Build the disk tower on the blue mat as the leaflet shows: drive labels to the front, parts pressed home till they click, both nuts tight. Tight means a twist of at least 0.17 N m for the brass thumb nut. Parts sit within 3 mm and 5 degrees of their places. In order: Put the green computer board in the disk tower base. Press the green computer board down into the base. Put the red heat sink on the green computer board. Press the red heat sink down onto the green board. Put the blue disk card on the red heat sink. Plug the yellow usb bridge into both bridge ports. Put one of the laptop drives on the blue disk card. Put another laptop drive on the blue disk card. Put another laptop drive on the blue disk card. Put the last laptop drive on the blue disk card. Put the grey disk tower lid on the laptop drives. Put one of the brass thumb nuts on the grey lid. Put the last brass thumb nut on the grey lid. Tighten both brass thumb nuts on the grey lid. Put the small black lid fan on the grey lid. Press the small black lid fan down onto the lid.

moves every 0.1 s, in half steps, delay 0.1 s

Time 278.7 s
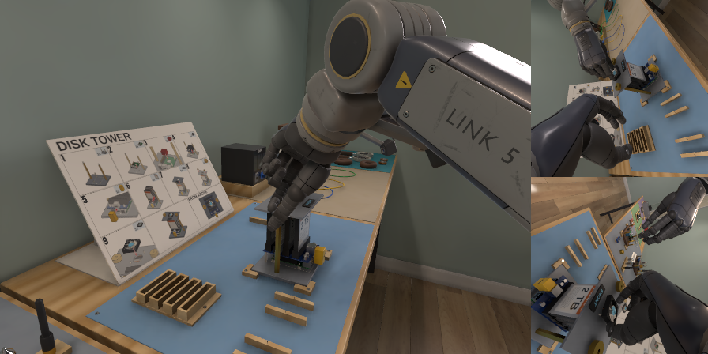C515 R514545398448582523457498410019t515522625i515570626m506543574r490540565l479538559e610521454 L504536345453588507486500401033t515477624i524429625m506429625r490460566l479461559e548525254

R498492502492498487500t501514497i502486497l501500497
R499490504489498482500t499498501i499502501m500500502r500500502l500500501
R501490504488498478500
R501490504488498480500t500500501i500499500m500500501r500500501l500500501
R500492502489500486500t500500501i499500501m500500501r500500501l500500501
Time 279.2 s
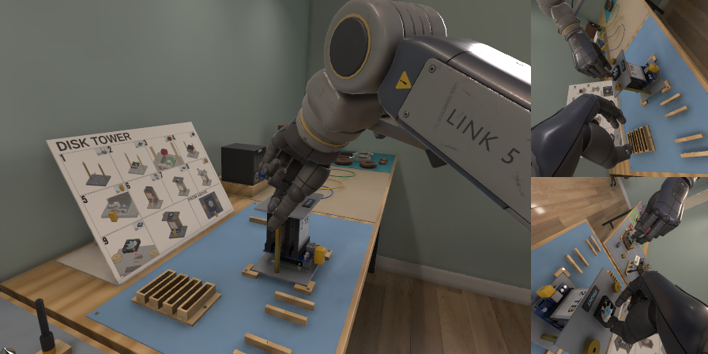C515 R514543398462592514458497409013t515527624i515566625m506544574r490540566l479539559e604517453 L504536345453588507486500401033t515477624i524429625m506429625r490460566l479461559e548525254

R500494502494500491500t500504500i500497500m500500499r499500500
Rt500499501i499503501m500500501r500500501
R504506499
R504518499e504504501
R502524500t500499500
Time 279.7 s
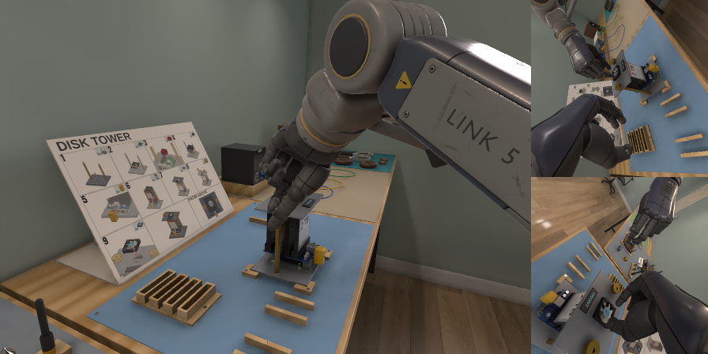C515 R514542398468594510458495409010t515529625i515565625m507543574r490540566l478539560e603516453 L504536345453588507486500401033t515477624i524429625m506429625r490460566l479461559e548525254

R502524502
R502522502
R502528502
R502532500i500499500
Rt503500500
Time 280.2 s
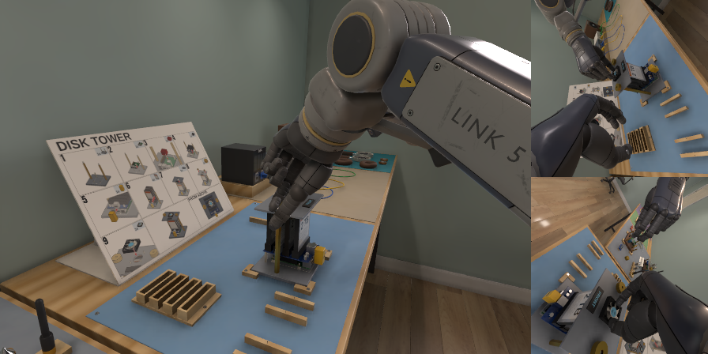C515 R514546398466594510458495409011t513529624i515566625m507543574r490540566l479539560e604518453 L505536345453588507486500401033t515477624i524429625m506429625r490460566l479461559e548525254

R500530502
Rt505499501
hold
R500516502t506496502i501501500
R500494502
R510474512500502498500t507488501i501509500
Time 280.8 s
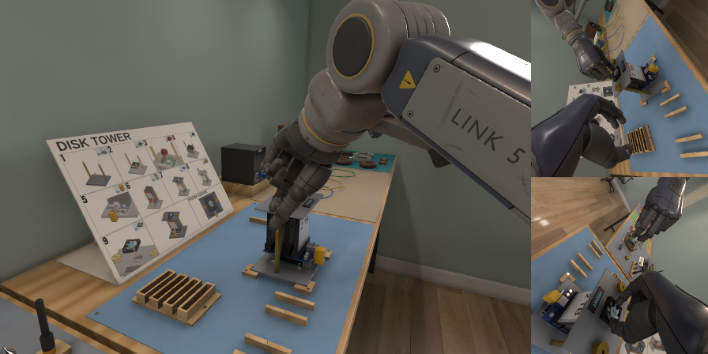C515 R514546398466594510458495409011t513529624i515566625m507543574r490540566l479539560e604518453 L505536345453588507486500401033t515477624i524429625m506429625r490460566l479461559e548525254

R532460533500506502500t505481500i500515500
R553460556503512506500t499488499i499511500e555488533
R566476572505516505500t496496500e575496535
R571490579507516505500 L504498501
R569494579507516503500t498502500
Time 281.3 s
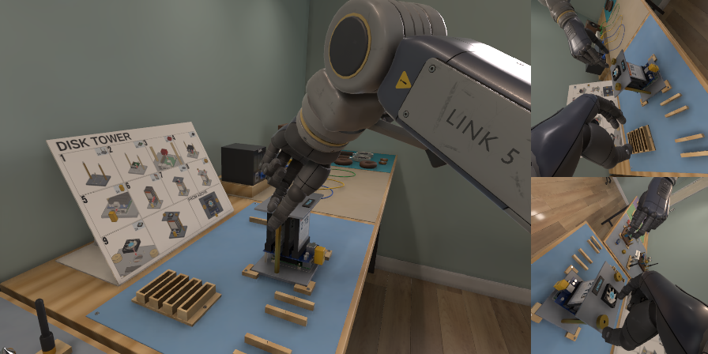C515 R523539409466593515451496413034t517512625i515579626m506543574r490540566l479539560e615516459 L504536345453588507486500401033t515477624i524429625m506429625r490460566l479461559e548525253

R569494579507516503500
R569492579507518503500e593508508
R569492577507518503500e590506502
R566494576507516505500e586510493
R558494565505514503500e571510489
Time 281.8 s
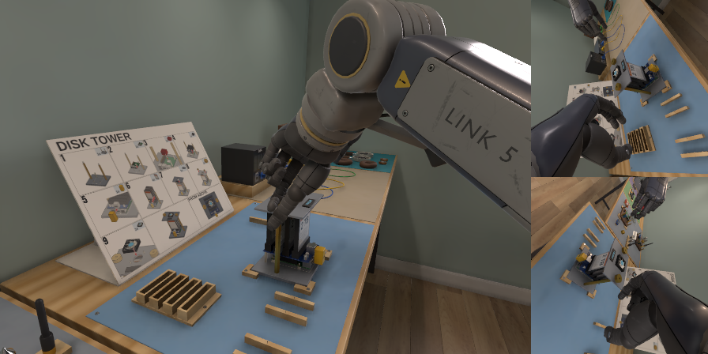C515 R542537431466590526438499422032t515514625i515580626m506543574r490540566l479539560e641520462 L504536345453588507486500401033t515477624i524429625m506429625r490460566l479461559e548525254

R543496549504510501500e551506491
R526498530502506502500
R510498512
hold
hold
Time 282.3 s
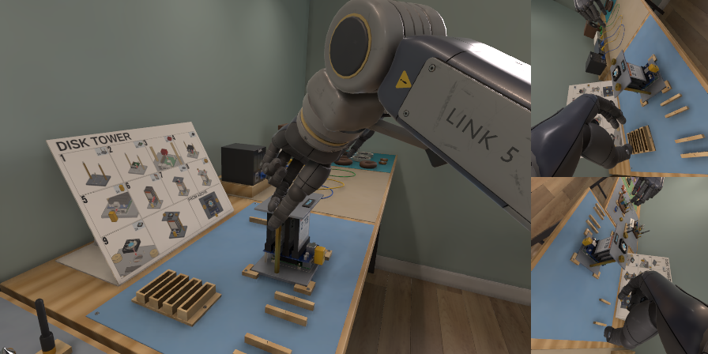C515 R552536443466588532431499427032t515514625i515580626m506543574r490540566l479539560e654522459 L504536345453588507486500401033t515477624i524429625m506429625r490460566l479461559e548525254

hold
hold
R502500498
hold
R502500498
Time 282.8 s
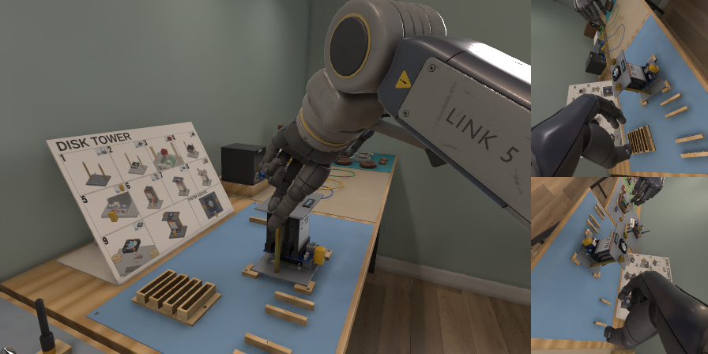C515 R551536443466588532431500427032t515514625i515580626m506543574r490540566l479539560e653522459 L504536345453588506486500401033t515477624i524429625m506429625r490460566l479461559e548525254

hold
hold
hold
hold
hold
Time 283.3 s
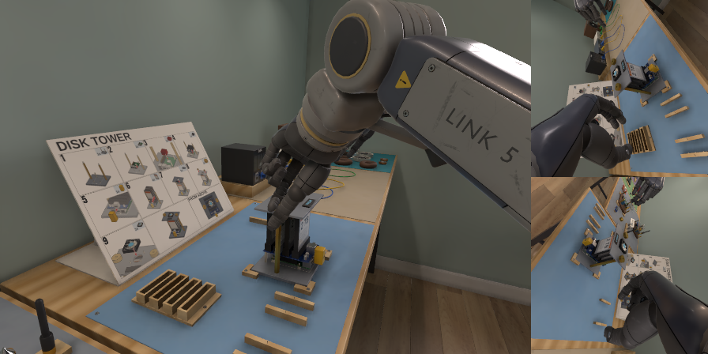C515 R551536443466588532431500427032t515514625i515580626m506543574r490540566l479539560e653522459 L504536345453588507486500401033t515477624i524429625m506429625r490460566l479461559e548525254

done
